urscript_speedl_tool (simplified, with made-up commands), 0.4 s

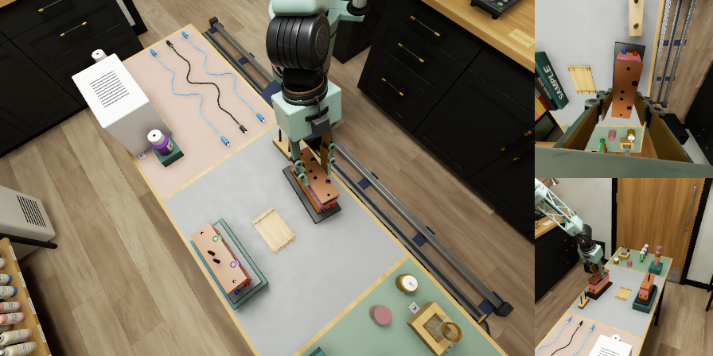R 86 666 287, 16 94 -30, 88 0 47, 53. Base. Camera 815, -5 93 38, 100 6 0

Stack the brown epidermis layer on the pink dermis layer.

speedl(in_tool([0.012, -0.001, 0.032, 0.00, 0.00, 0.00]), a=5)
rq_move(192)
set_base([0.000, 0.000, 0.000])
